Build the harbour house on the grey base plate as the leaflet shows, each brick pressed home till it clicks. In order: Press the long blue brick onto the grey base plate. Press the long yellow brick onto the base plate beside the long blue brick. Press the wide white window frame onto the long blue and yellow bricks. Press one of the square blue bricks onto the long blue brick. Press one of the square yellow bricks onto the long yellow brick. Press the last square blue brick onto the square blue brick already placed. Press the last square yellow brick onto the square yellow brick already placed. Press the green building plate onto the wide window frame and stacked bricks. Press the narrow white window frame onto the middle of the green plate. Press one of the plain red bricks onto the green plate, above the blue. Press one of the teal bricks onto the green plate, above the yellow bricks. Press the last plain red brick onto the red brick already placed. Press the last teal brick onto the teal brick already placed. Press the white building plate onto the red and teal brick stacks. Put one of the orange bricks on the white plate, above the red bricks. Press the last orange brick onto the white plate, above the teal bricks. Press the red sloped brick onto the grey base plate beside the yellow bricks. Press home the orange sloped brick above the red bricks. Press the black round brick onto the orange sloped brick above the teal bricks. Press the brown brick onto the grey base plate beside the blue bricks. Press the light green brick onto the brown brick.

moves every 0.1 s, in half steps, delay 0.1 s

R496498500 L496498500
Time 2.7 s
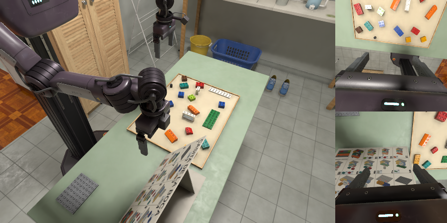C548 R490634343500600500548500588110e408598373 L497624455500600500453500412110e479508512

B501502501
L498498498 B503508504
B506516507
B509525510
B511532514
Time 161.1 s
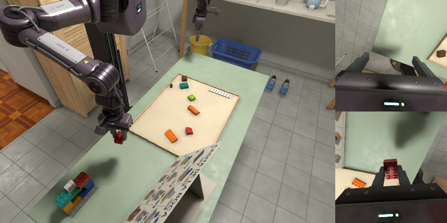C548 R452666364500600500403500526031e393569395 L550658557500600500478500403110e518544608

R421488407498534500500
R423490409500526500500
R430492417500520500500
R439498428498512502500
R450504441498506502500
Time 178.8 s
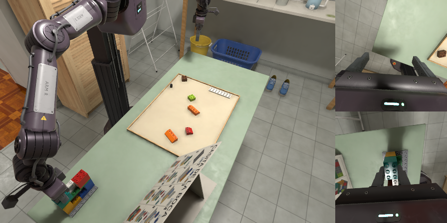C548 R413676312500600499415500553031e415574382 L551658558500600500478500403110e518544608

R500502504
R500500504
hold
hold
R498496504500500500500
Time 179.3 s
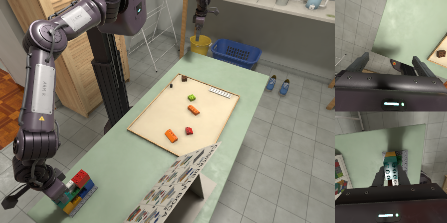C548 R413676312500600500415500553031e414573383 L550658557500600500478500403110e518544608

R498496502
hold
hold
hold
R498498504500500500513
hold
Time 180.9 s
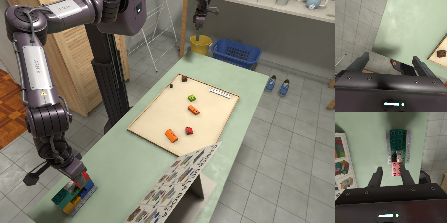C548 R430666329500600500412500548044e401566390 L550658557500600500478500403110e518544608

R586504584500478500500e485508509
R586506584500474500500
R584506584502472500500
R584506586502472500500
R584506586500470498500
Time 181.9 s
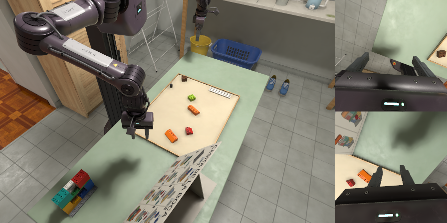C548 R478671374500600500400500496044e412570384 L550658557500600500478500403110e518544608

R584506584500470500500
R584506584500470500500
R584506584500470500500
R584506582500470500500
R584506582500470500500e608524496
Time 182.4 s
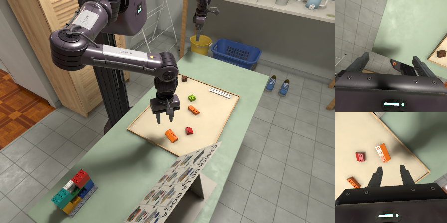C548 R503673397499600500406499467044e436579378 L550658557500600500478500403110e518544608

R584506584500470498500
R584504582500470498500
R582508584502470500500
R584506584500470500500e615508536
R584506584500472500500e616492546
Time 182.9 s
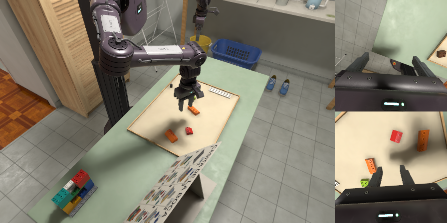C548 R527675420499600500419500441044e468584383 L550658557500600500478500403110e518544608

R584506582500472498500e614486558
R584506582500470498500e601498565
R584504582500470500500e592508574
R582508584500474500500e588512586
R582510582500478498500e581510592
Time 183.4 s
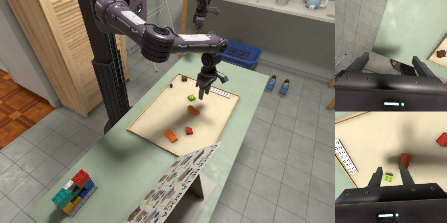C548 R551677443499600500438499421044e495584402 L550658558500600500478500403110e518544608

R580512580500482498500e573508601
R576516577500484500500e564500610
R569518567502490498500e552500607
R558520556500494498500e536510604
R543526541
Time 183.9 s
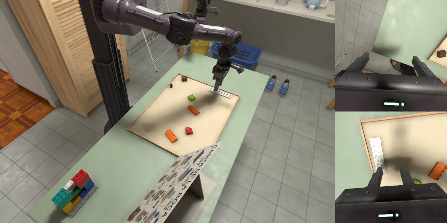C548 R572683463499600500449499414044e512585431 L551658558500600500478500403110e518544608

R528528530
R515526515
R504522506
hold
R496500498
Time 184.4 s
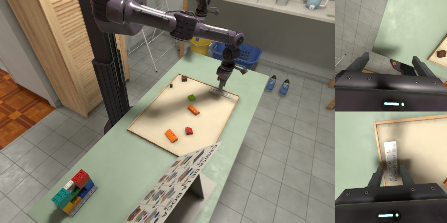C548 R577689468499600499449499414044e514589443 L551658558500600500478500403110e518544608

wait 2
R496498498
R496498498500500500486
R494504496
R492510495
R492516495
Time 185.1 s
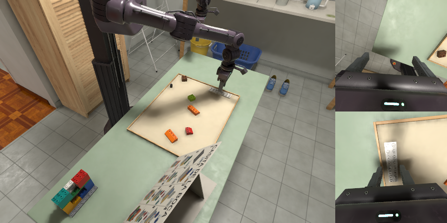C548 R577689468500600499449499414044e514590443 L551658558500600500478500403110e518544608

R494518496
R494514500
R494510500
R496508498
R496508496
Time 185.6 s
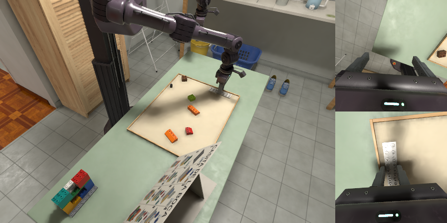C548 R577694467499600499449499414030e513593445 L551658558500600500478500403110e518544608

R496506496502500498500
R496504498
R494502498500500500500
hold
hold
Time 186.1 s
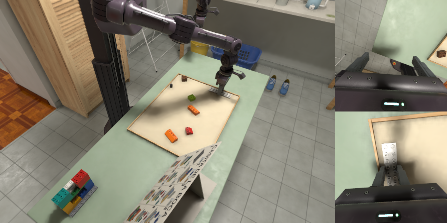C548 R577696467500600500449500414030e513594445 L551658558500600500478500403110e518544608

hold
R494498498500500500470
hold
R496498498
hold
hold
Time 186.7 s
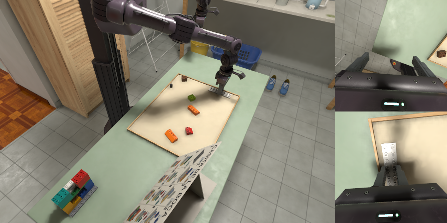C548 R577696467500600500449500414025e513594446 L551658558500600500478500403110e518544608

hold
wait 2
R492498497
R490498495
hold
hold
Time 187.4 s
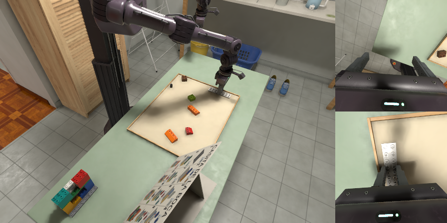C548 R576696467500600500449500414025e513594444 L551658558500600500478500403110e518544608

hold
R494496498
R492478495
R485458487
R466448468500502500500
R442448448500506500500
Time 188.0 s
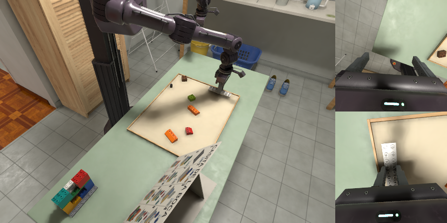C548 R575691466500600500449500414025e513591439 L551658558500600500478500403110e518544608

R427456431502510500500
R414466422502512502500
R410474420500518502500
R410480420500524502500e431484409
R410486420500526500500e426484417
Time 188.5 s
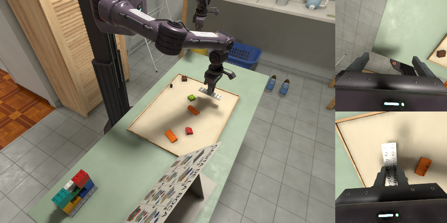C548 R555681447500600500440500420025e499584407 L550658557500600500478500403110e518544608

R410488418500530500500
R410488416500532502500
R410488418500532502500
R410488418500530500500
R410488418500530500500
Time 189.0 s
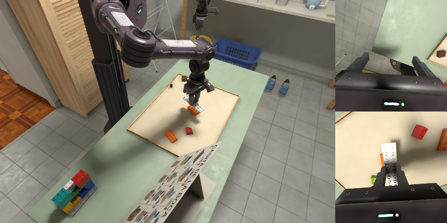C548 R528677422500600500418500443025e467580383 L550658557500600500478500403110e517544608

R410486418500532502500
R410486418500532502500
R410488418500532500500
R412488418500532500500
R412486418500530500500
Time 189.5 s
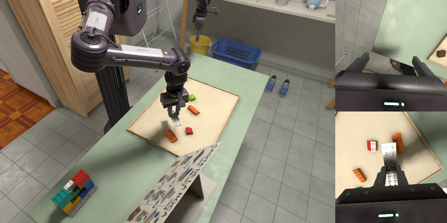C548 R503673399500600500404500471025e434577378 L550658557500600500478500403110e517544608

R412486420500530500500
R410488420500532500500
R410488420498532502500
R412486420498532502500e428496529 Le506500496
R412486420500532500500e434500531
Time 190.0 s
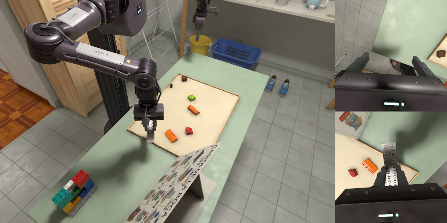C548 R478670376500600500400500501025e408574385 L550658557500600500478500403110e518544608

R412488420500530500500e448486530
R410488420500530500500e460476525
R410486420500532500500e471470520
R412484418498532500500
R414484420498528502500
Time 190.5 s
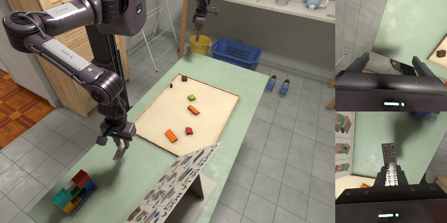C548 R453667353500600501405500531025e397569392 L550658557500600500478500403110e518544608

R414486422498526500500
R412490422498522500500
R414492424500518500500
R423496431500512500500e521506484
R431500439498506500500e525512482
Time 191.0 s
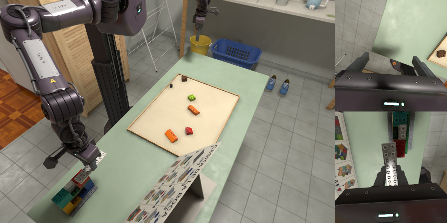C548 R432664333500600501413500550025e397567392 L550658557500600500478500403110e518544608

R444504450498504500500
R457508463
R470512476
R481514487
R492508497
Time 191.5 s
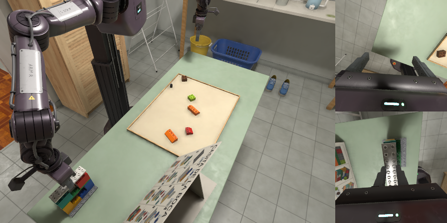C548 R417667320500600500415500553025e404569388 L550658557500600500478500403110e518544608

hold
hold
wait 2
R500498504
R502498506
R502498506
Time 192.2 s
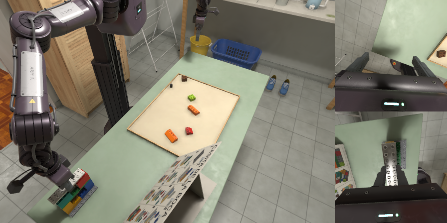C548 R417668319500600500415500553025e404570387 L550658557500600500478500403110e518544608

hold
hold
R498502506
R499506508
R498506506
R498504502
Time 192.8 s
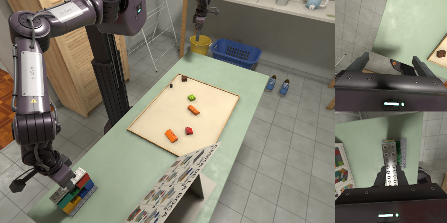C548 R418669321500600500415500553025e403570388 L550658557500600500478500403110e518544608

R500502502
R498504502
R498508502
R498516502
R498526502
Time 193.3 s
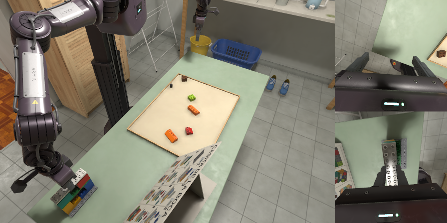C548 R418670320500600500415500553025e404570388 L550658557500600500478500403110e518544608

R498534502
R498534502502498502500
R498528502
R498516502
R498506502
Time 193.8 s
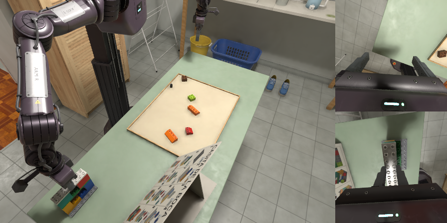C548 R418671320500600499415501553025e405570387 L551659558500600500478500403110e518544608

R498504502
hold
R498502502
hold
R498498502500500500500
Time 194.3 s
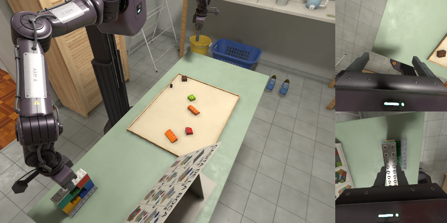C548 R418671320500600500415500553025e404570387 L550658557500600500478500403110e518544608

hold
hold
hold
R498498502500500500529
hold
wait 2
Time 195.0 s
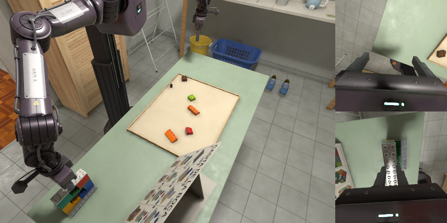C548 R418671320500600500415500553026e404570388 L550658557500600500478500403110e518544608

hold
R500500502
R500498502
R502484506
R505468510
